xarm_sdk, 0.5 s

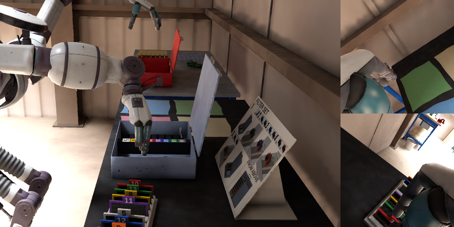R 712 -637 1022, 4 -4 -100, 15 -99 5, 3, tips 22 41 153, 24 74 155, 9 54 93. L 686 307 1281, 0 0 -100, -100 0 0, 119, tips 21 13 152, 30 -130 154, 6 -130 154. Base. Camera 745 -1747 1535, 4 94 -34, 100 -3 3
right.set_servo_cartesian([711.7, -636.9, 1021.8, 177.3, -1.7, 8.9])
right.set_gripper_position(18)
right.move_thumb(21.7, 41.3, 153.3)
right.move_index(23.8, 74.2, 155.1)
right.move_middle(8.7, 54.3, 92.7)
left.set_servo_cartesian([686.0, 306.8, 1281.4, -180.0, -0.1, -90.0])
left.set_gripper_position(850)
left.move_thumb(21.4, 13.5, 151.9)
left.move_index(30.0, -129.6, 153.6)
left.move_middle(5.8, -130.1, 154.5)
base.move(0.0, 0.0, 0.0)

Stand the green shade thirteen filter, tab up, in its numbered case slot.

right.set_servo_cartesian([689.4, -702.2, 1019.5, 177.4, -1.0, -6.9])
right.set_gripper_position(15)
right.move_thumb(22.0, 41.9, 153.3)
right.move_index(23.4, 74.5, 155.0)
right.move_middle(8.7, 53.7, 92.2)
left.set_servo_cartesian([686.1, 306.6, 1281.7, -180.0, -0.1, -90.0])
base.move(-0.1, 0.0, 0.0)
